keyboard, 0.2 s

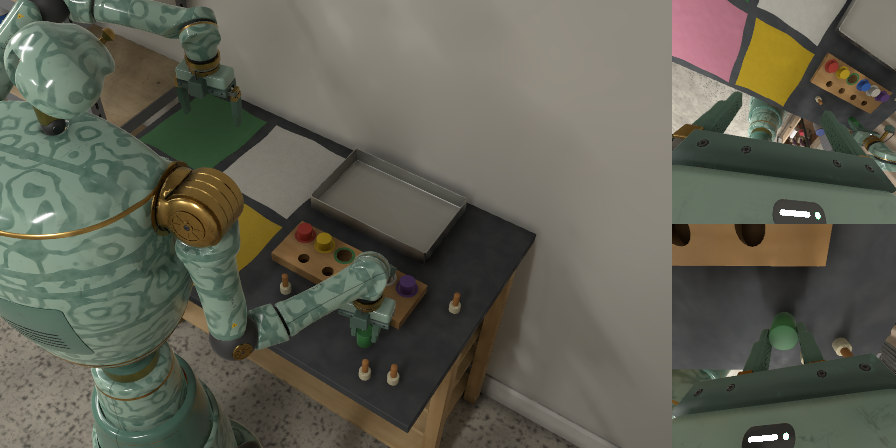R 63 1366 898, -1 100 0, 93 1 -36, 35. L -264 1024 1224, 0 100 0, 94 0 -35, 110. Base. Camera 1413, 0 75 66, 100 0 0

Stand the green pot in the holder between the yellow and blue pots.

R> a1 r10 x14
